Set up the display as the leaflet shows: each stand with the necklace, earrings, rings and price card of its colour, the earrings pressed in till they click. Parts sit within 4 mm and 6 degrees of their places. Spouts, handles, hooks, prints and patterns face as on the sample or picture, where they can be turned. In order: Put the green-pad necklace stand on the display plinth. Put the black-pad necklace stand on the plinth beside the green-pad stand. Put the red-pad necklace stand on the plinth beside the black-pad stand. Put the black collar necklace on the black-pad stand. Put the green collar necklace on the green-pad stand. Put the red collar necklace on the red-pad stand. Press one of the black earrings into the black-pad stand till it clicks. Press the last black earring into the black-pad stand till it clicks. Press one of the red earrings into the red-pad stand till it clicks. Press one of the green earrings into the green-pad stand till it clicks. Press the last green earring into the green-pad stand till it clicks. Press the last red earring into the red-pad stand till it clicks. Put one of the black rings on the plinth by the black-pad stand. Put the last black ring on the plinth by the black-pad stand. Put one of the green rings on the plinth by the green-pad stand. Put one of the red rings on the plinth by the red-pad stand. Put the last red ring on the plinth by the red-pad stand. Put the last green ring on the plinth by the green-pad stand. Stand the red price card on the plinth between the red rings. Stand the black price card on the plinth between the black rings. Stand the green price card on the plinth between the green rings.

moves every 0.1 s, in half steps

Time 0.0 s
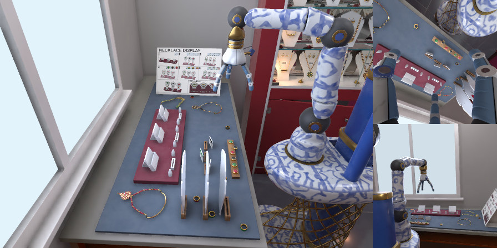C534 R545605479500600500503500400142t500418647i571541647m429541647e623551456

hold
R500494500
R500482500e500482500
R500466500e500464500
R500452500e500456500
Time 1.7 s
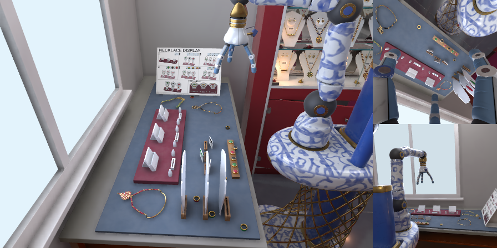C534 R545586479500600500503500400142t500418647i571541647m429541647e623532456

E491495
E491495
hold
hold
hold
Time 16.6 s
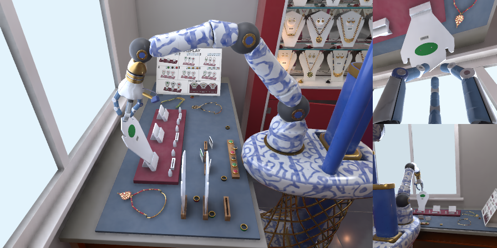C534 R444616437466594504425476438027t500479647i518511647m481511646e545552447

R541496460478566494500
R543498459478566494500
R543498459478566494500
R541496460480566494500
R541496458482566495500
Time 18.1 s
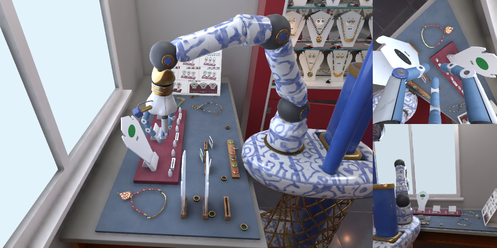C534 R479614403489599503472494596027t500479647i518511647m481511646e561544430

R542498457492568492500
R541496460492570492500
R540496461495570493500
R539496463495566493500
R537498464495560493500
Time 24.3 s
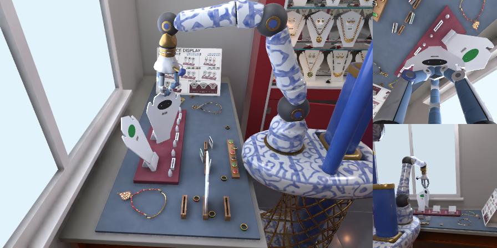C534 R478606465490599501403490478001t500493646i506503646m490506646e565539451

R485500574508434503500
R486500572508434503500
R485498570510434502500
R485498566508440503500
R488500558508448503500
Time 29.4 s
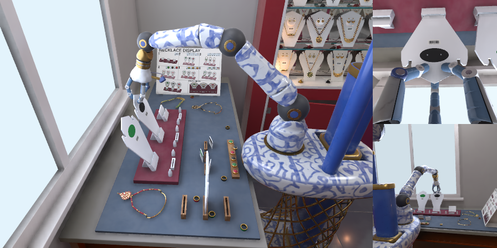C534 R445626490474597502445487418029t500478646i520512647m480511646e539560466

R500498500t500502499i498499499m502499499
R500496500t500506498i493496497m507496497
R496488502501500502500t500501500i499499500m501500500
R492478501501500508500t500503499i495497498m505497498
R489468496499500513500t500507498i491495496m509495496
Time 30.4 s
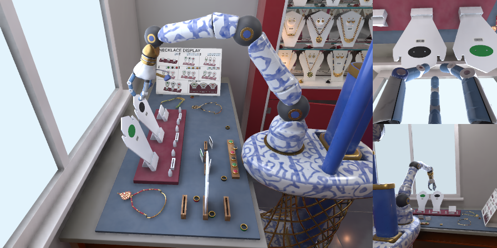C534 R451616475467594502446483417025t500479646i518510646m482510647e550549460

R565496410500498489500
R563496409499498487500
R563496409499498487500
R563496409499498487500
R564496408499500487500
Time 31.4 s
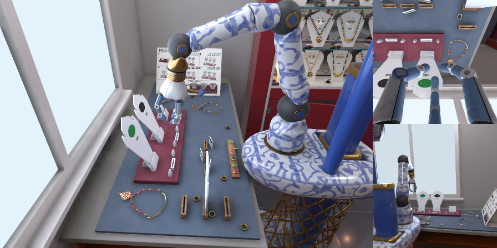C534 R486614426485599501446492416026t500479646i518510646m482510647e573537445

R563496409500498489500
R563496411499498487500
R562496412499500487500
R563496409500498489500
R562496412498498490500
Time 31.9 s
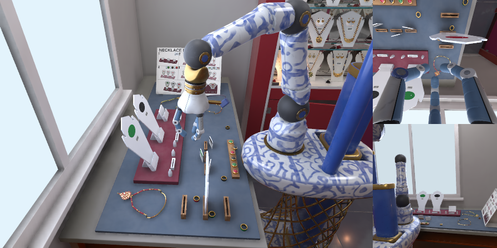C534 R504613401494600501447497415026t500479646i518510646m482510647e578535440

R559496415498498490500
R549496428499500492500
R536498447499500494500
R522498466
R510500487498500496500
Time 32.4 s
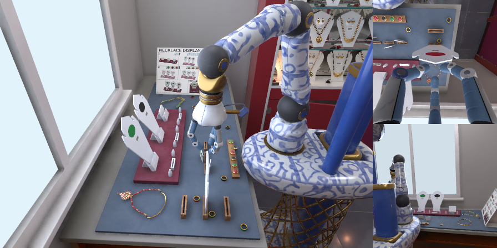C534 R514613387499600500447500415026t500479646i518510646m482510647e578536437

hold
hold
hold
R503518501
R504536500500502500500
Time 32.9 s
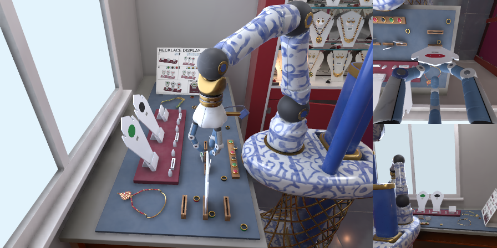C534 R515616387500600500447500415026t500479646i518510646m482510647e577536437

R504542500
R503542501500502500500
R502538499
R500532500
R500518500
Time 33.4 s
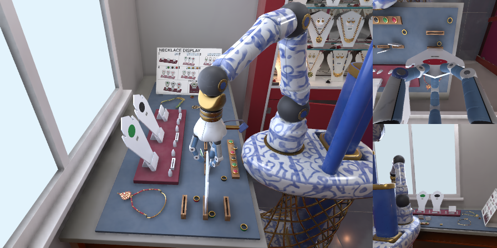C534 R515626387500600500446500416026t500479646i518510646m482510647e575537436

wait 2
Rt500502500i498499500m502498500
Rt500505500i496498500m504497500
Rm505497500
Rt500505500i496498500m505498500
Rt500505500i496497500m505498500
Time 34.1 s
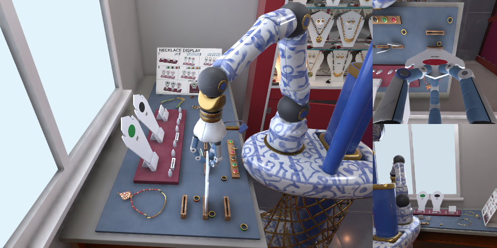C534 R515626387500600500446500416017t500484646i515509647m486508647e575537436

Rt500505500i496497500m505497500
Rt500505500i496497500m505497500
Rt500503500i495498500m503498500
Rt500499500i495498500m500500499
Ri495497500
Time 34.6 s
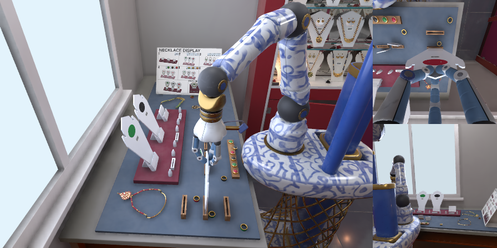C534 R515626387500600500446500416007t500489647i509505647m490506648e575537436

Rt500501499i496498499m503498498
Rt500507498i493497496m509495496
Rt500511495i489494492m515492492
Rt500512493i485493489m518490489
Rt500511494
Ri487494491
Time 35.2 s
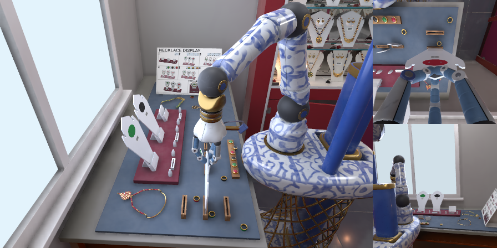C534 R515626387500600500446500416001t500492646i506502646m491506647e575537436

hold
hold
R500488500
R500474500
R501460502
R501448502
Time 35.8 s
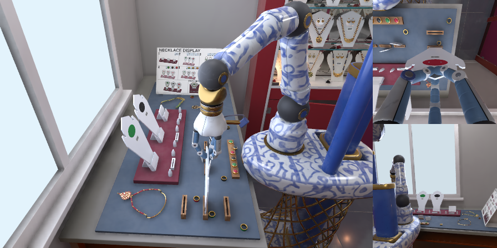C534 R515620387500600500446500416001t500492646i506502646m491506647e577536436

R500438500
R500436500
R500446500
R500462500
R500480500i486495492m516489489
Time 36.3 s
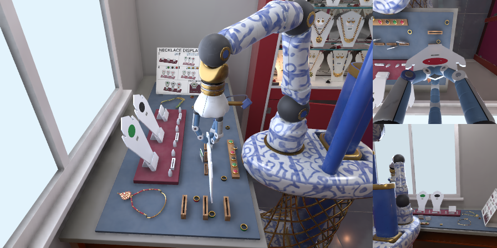C534 R515606387500600500446500416001t500492646i506502645m491506647e579535437

hold
hold
hold
B500498500
B499492500
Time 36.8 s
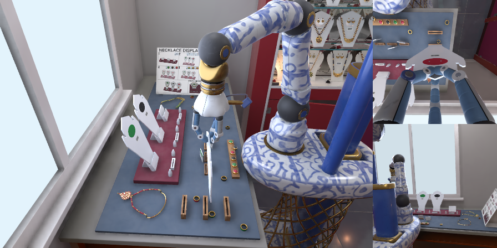C534 R515606387500600500446500416001t500492646i506502646m491506647e579535438

B497484500
B496475500
B495467500
Ri486496492m516488489 B494461500
B492455500
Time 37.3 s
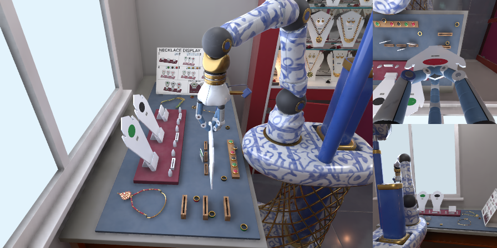C534 R519606404500600500446500416001t500492646i506502646m491506647e582536452

B492451500
B492448500
B492447500
B491447500
B492449500
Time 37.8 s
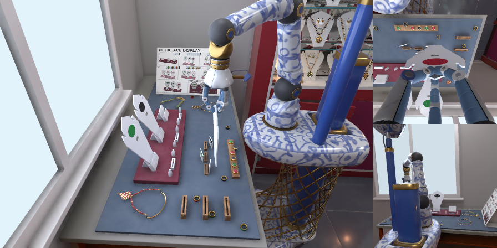C534 R526606432500600500446500416001t500492646i506502646m491505647e589536479

B492452500
B493456500
B494461500
B495468500
B496476500
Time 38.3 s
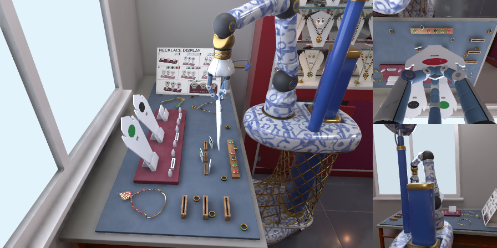C534 R530606453500600500446500416001t500492646i506502646m491505647e594535502

Ri486497493m517488489 B497484500
B499492500
hold
hold
hold
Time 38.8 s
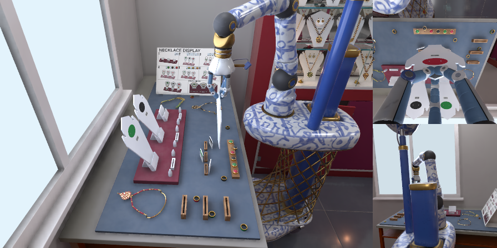C534 R531606455500600500446500416001t500492646i506502646m491505647e595535506

hold
hold
hold
R488498518
R475498537501500502500
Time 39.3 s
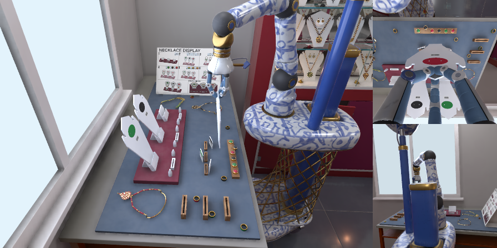C534 R529606458500600500446500416001t500492646i506502646m491505647e595535506

R462500558
R451500572500500504500
R444500581500500504500t500509495i486498492m517488487
R442500587500500504500
R442500587500500504500
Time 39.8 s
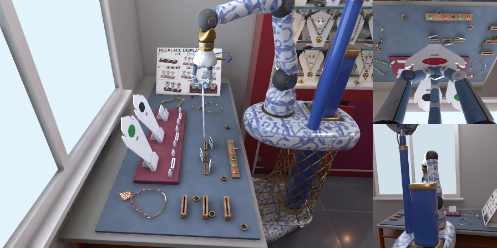C534 R515606478497600499446498416001t500492646i506502646m491505647e593536510

R441498585502500505500
R441498585502500505500
R441500585501502506500
R442500587
R444500586502500505500
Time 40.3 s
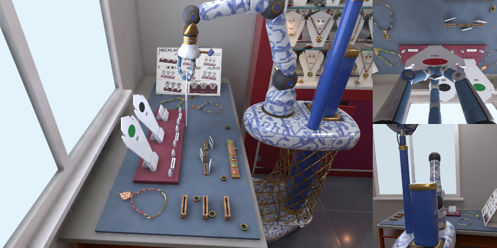C534 R499606502493600500445496416001t500492646i506502646m491505647e585538514

R443500584502500505500
R440498583501500506500
R441500585
R441500585501500506500
R444500581
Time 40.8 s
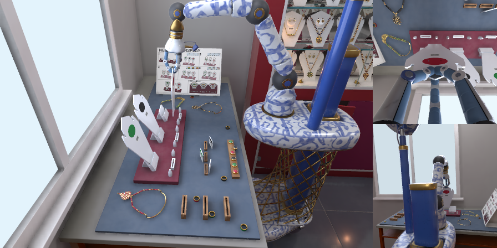C534 R483606525489599500446494416001t500492646i506502646m491505647e573544520

R450500575502500505500
R460500557
R473498538
R488498518499502503500i487498493m518487488
hold
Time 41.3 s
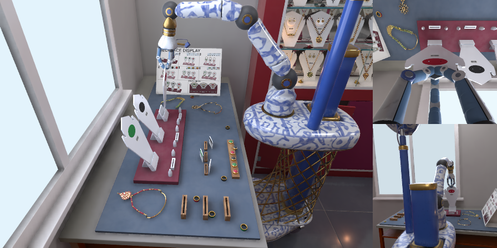C534 R475606536487599500445493417001t500492646i506502646m491505647e564550525

R502498499501500502500
hold
R498502501t500510495i487493491m517490490
R490508502
R479516503
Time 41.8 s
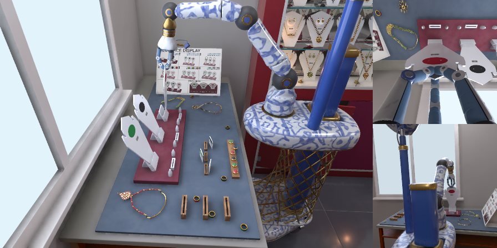C534 R473608536486599501446493416001t500492646i506501646m491505647e563551525

R476522500
R482526499
R494522501
R503518501i486495491
R506514499
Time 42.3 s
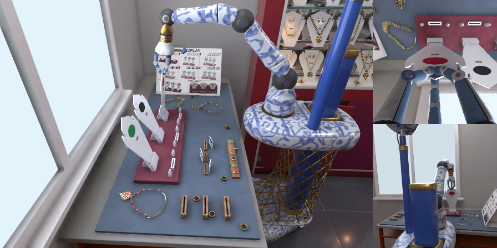C534 R471614536486599501446493416001t500492646i506502646m491505647e560553526

R504512498
R487508501500500504500
R466506502500500509500
R451508504500500511500
R444508503501500513500
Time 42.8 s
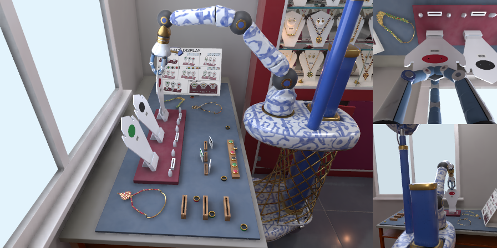C534 R464614537480598501446490416001t500492646i506501645m490506648e558555526

R443512503502500514500m517490489
R443514503500500515500i486494491
R451514502499500513500
R457514501501500513500
R468512501500500511500
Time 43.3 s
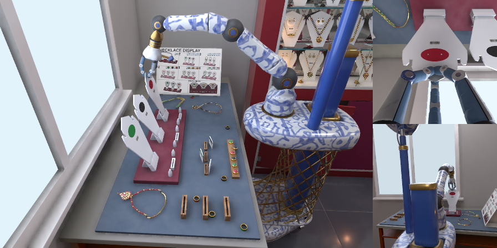C534 R450618537470595502447485416003t500492646i506501645m487507649e551563527

R477512502500500511500
R486508502
Rm522488486
hold
hold
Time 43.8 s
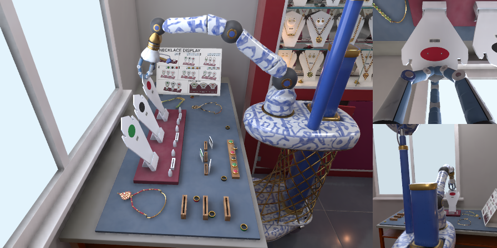C534 R448620537467594502448483416004t500492645i506501645m486508650e550565527

R496510500
R493524499
R496530500
R503526501
R504516500
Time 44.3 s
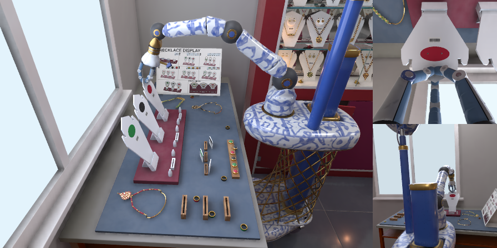C534 R448625537467595502448483416004t500493645i506501644m485509650e549565527

hold
hold
R496502502500500500500t500509495i487495493m523487486
Rt500504497i493498496m517490489
R496502500t500493500i504505500m505497494
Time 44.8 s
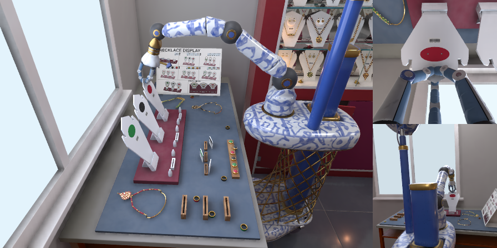C534 R448626537468595502447484417005t500492645i506501644m485508649e549565527

Rt500487501i512509502m497502496
Rt500486502i514510503m496503497
Rt500490502i513511504m495502499
Rt500497501i507506502
Ri501501500m499500500
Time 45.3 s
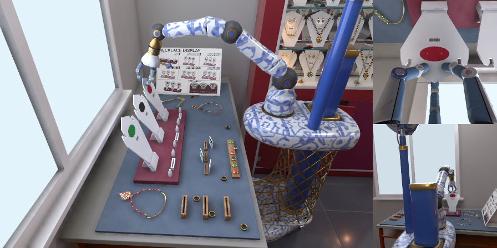C534 R448626537467594502448483416031t500477647i521513647m480511646e549565527

R500498500
R498494501499500503500m501500500
R494484501501500506500i499499500
R487470501500500511500i499499500
R496460500500500515500
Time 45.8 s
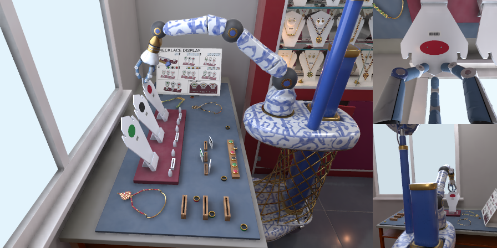C534 R446621537462592502449480416029t500478647i519511647m481511646e550564527

R513458499500500515500
R539462498500500511500
R562468497
R568478496
R556484497
